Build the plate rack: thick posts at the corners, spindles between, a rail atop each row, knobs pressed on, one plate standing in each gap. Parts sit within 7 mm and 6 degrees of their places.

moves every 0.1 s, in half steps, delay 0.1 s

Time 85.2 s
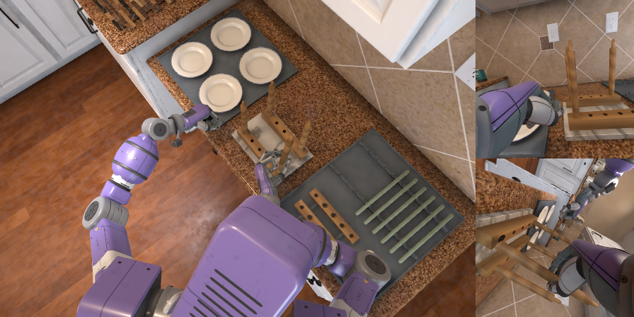C570 R523729332569511572428500569015t515532624i524562625m506563625r490543556e574731251 L473750369557582495447532422000t535435602i521458564m505460564r490462559e400721287

R489512512510496490500
hold
hold
hold
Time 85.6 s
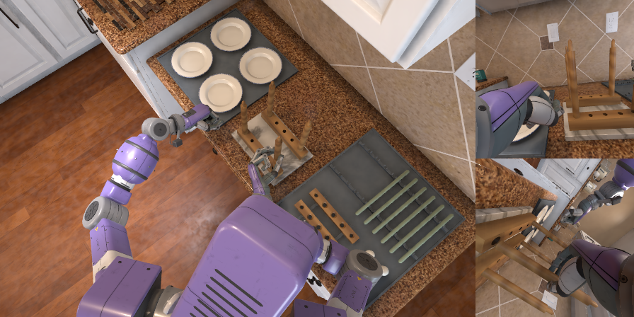C570 R519731335567499574426500567015t515532624i524562625m506563625r490543556e572732252 L473750369557582495447532422000t535435602i521458564m505460564r490462559e400721287

hold
hold
R503500500
hold
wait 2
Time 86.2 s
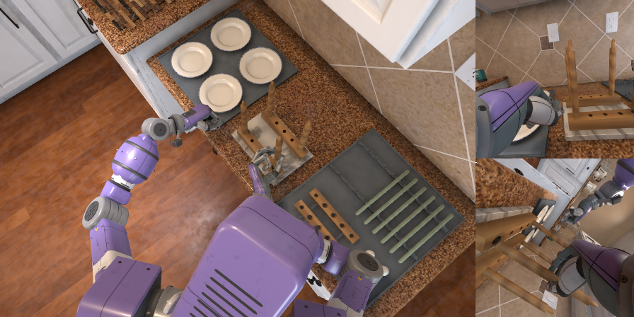C570 R520731335567499574426501567015t515532624i524562625m506563625r490543556e572732252 L473750369557582495447532422000t535435602i521458564m505460564r490462559e400721287

R500500500501500504500e501498504
R499502498502500506500e500500503
R499506498e497502500
R499508498e496502498
R500512500
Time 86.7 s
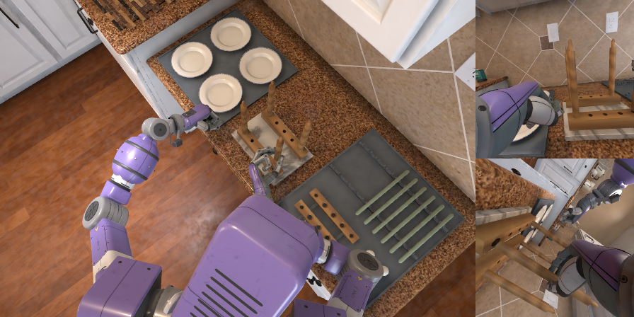C570 R520732335567501574426498567015t515532624i524562625m506563625r490543556e572732252 L473750369557582495447532422000t535435602i521458564m505460564r490462559e400721287

R500514500
R500514500
R499510498
hold
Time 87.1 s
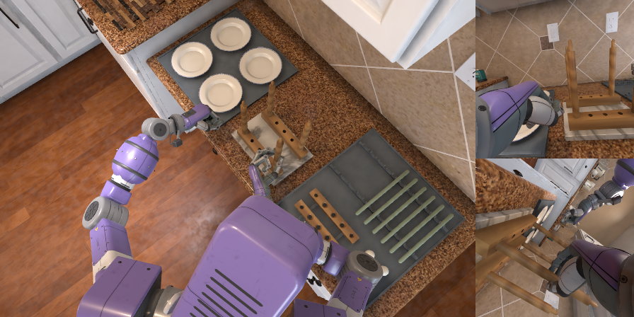C570 R520734335567500574426498567015t514532624i524562625m506563625r490543556e572733251 L473750369557582495447532422000t535435602i521458564m505460564r490462559e400721287

hold
Rt504510497
hold
Rt503508498i499496499m500497499
R501502502t501503500i500499500m500499500
R501500502t500499500i500501500m500501500
Rt500499500i500501500m500501500
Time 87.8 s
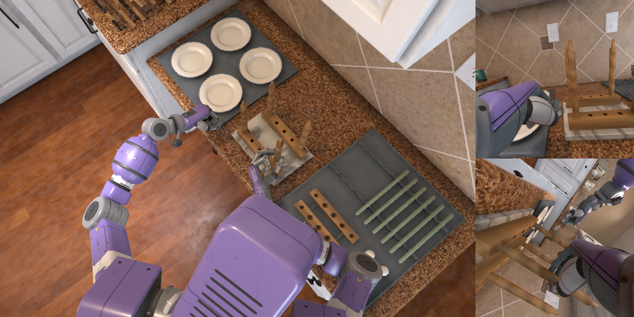C570 R520734335567501574426498567016t513531624i523563625m506563625r490543556e572733251 L473750369557582495447532422000t535435602i521458564m505460564r490462559e400721287

Rt500498500i500502500m500502500
Rt500498500i500503500m500503500
R498498497t500496500i500504500m500504500 L500498500
R487494485t501496500r500499503 L500484503501498502500
R473490468r500498506 L500466503502496506500
R467488450497502502500t502498500r500498507 L498444504501494509500
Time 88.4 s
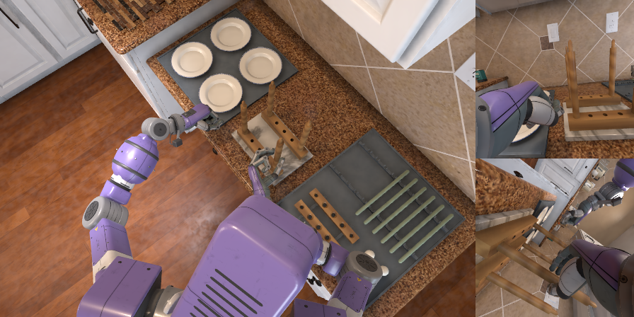C570 R519734334567501574426498567025t513527624i523567625m506568625r490542556e572733251 L473749369557582495447532422000t535435602i521458564m505460564r490462559e399721287

R477490440493502507500r500499506e486516490 L498430504502494510500
R519498443485504513500r500500504e518502477 L496422505502492510500
R559508451476506522500t501503500i500497500m500497500r500500503e550486460 L497418507502492510500
R584512470471506525500t501504499i500498499m500498499e568470454 L499420506504492512500
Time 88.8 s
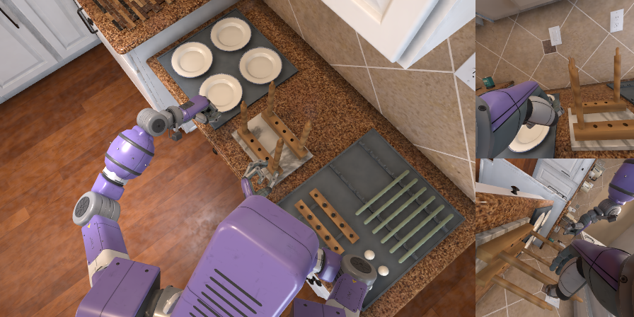C570 R516732322568509573427498568028t514525624i523568625m506568625r490540564e571736248 L472736370551586500449530420000t535435602i521458564m505460564r490462559e395714289

R591514490471506525500t500502500i500498500m500498500e574456460 L501424504502492513500
R595514514471508525500t500503500i500499500m500499500e574444470 L506428501501492512500
R598512531471508528500t500506499i500497500m500497500r500500498 L517434493502492510500
R596510540471506528500t500501500i501500500m500499500r500499500 L532450480504492512500
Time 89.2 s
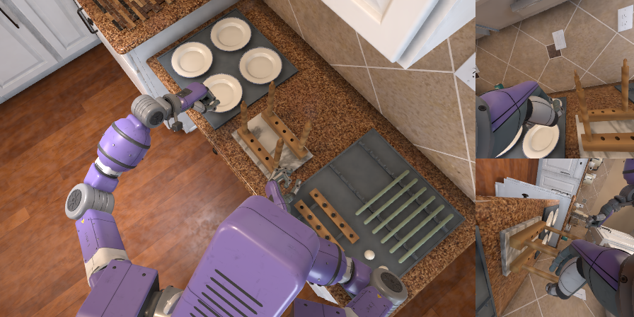C570 R534736319567535565430500572022t515528624i523566625m506566625r490540566e586727239 L472720371543590504451527417000t535435602i521458564m505460564r490462559e395706293

R599510543470506526500t500498500i500501500r500500501 L544460469504492512500
R596510543470506526500r500500501 L553468460502492510500
R598512539471506528500 L562474456501492512500
R597516523471506528500 L564476455502492513500
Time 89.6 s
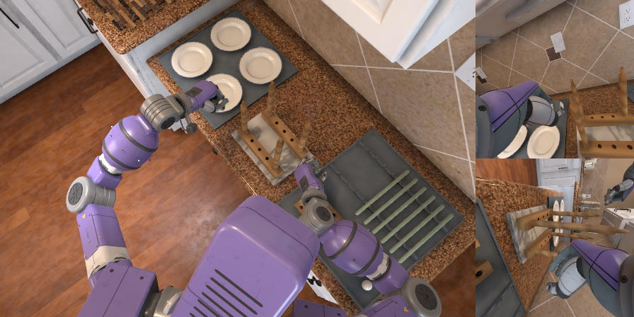C570 R555739328561560552434503575021t515529624i524565625m506565625r490540566e597713235 L480711365535593509454525415000t535435602i521458564m505460564r490462559e398702297

R598522507471506528500 L565474454504494512500
R597526488470506526500 L563474453502494510500e547480528
R596530476470506526500 L563476453501492512500e552476529
R596532469469506529500 L563480453502492513500
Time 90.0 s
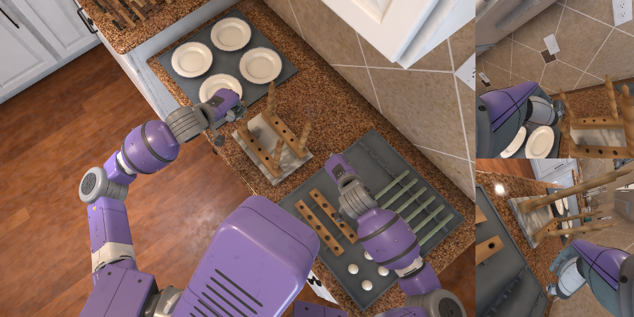C570 R575744329549580534436506577022t515528624i523566625m506565625r490540566e603703230 L493705356527596512457523413000t535435602i521458564m505460564r490462559e407699303

R595534468471506528500 L564484452502492513500
R593532466470506526500 L563492453502492510500
R595534468470508526500 L563498451502492510500
R589538474470508526500 L561502452502492513500
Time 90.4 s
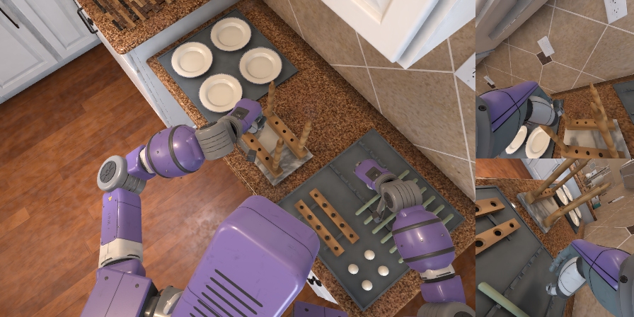C570 R595752322533594513438511578022t515528624i523566625m506565625r490540566e606697226 L506702346517597515461521410000t535435602i521458564m505460564r490462559e421695308

R582546481472506527500 L561504452502494513500
R561552496475504523500 L551504462501494509500
R537550508480504517500 L535504473502496506500e544486503
R516532508489502508500 L517502486
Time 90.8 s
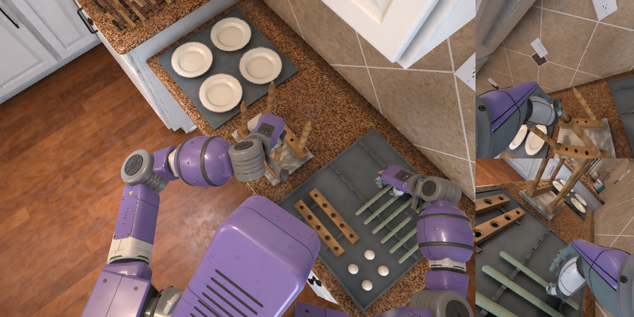C570 R611761317514599493439515578022t515528624i523566625m506565625r490540566e603701234 L518703336508598517464519409000t535435602i521458564m505460564r490462559e436693310

L507500495
hold
hold
hold
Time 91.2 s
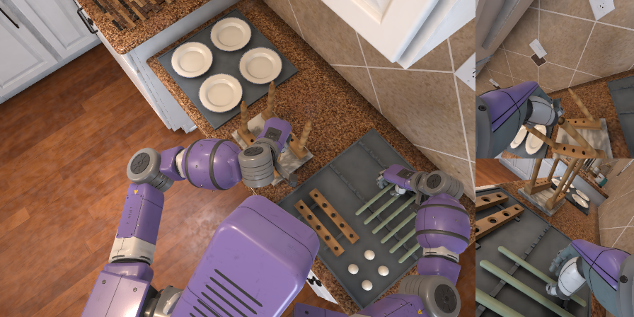C570 R613765318510599488439516578022t515528624i523566625m506565625r490540566e600703239 L520703335507598518464519409000t535435602i521458564m505460564r490462559e439691311

hold
hold
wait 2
R498504501 L500516500
R498508501 L500530500
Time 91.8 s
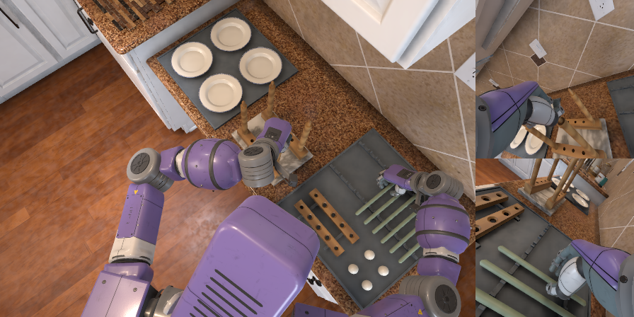C570 R613765318511599488439516578022t515528624i523566625m506565625r490540566e600703239 L520703335507598518464519409000t535435602i521458564m505460564r490462559e439691311

R498512501 L499544498498498501500
R500512500 L499550498
R500514500 L499554498
R500514500500502503500 L499556498
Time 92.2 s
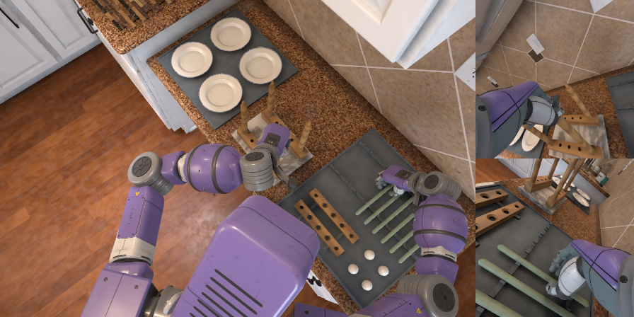C570 R613768318511599488439516578022t515528624i523566625m506565625r490540566e600704240 L520712334507598518465519408000t535435602i521458563m505460564r490462559e438696310

R500514500 L497566500
R501514502 L497564500e485528493
R501512504 L499552498e488520494
R500508503 L499544498i500501500e492516496
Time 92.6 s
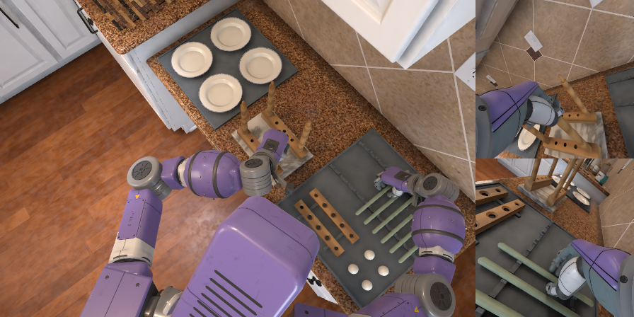C570 R612771318509599487440516578022t515528624i523566625m506565625r490540566e599705240 L520719334508598520465521409000t535435602i521458563m506460563r490462559e436701308

L498544501
hold
R503502505 Li500501501
Rt500502500i500498500m500498500
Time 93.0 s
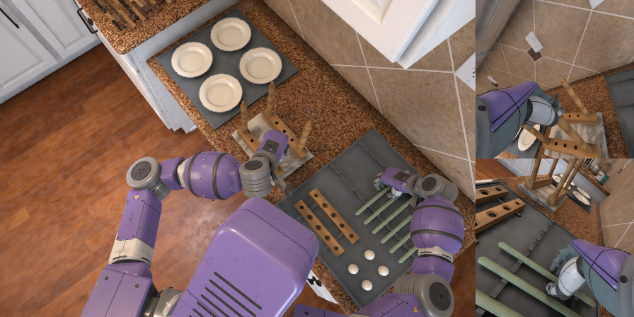C570 R612771317509599487440516578022t515528624i523566625m506565625r490540566e599706241 L520719334508598521465522409000t535435602i520458563m506459563r490462559e435701308

Rt500504500i500496500m500496500
Rm500496500
Rt500504500i500496500m500495500
Ri500496500m500495500 Li501501501
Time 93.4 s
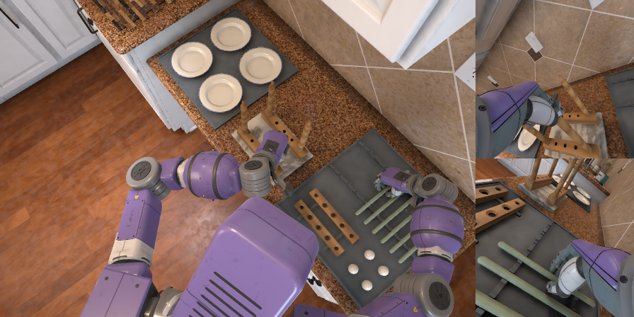C570 R612771318509599487440516578014t515532624i523562625m506561625r490540566e599706241 L520719334508597521465522409000t535435602i520458563m506459563r490462559e435701308

Rt500503500i500496500m500495500 Lm499501502
Rt500503500i500496500m501500500
Rt500499500i500495500
Rt500502500i500499500m500497499
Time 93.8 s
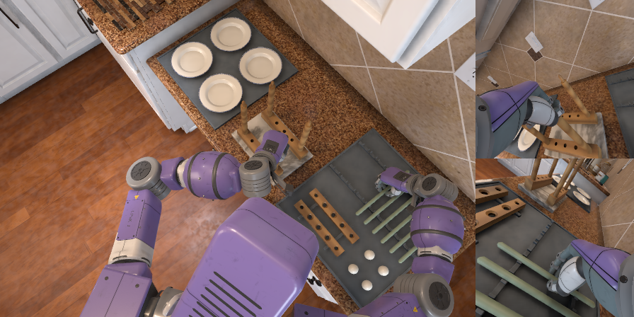C570 R612771318509599487440516578010t515534624i524558626m506559626r490540566e599706241 L520719334508597521465522409000t535435602i520458563m506460564r490462559e435701308

Rt501506498i499498499m499494498r500500498
Rt501511497i499495498m499493498r500500497
Rr500500497
R502500503t501510497i499494498m500493497r500500497 L498540501
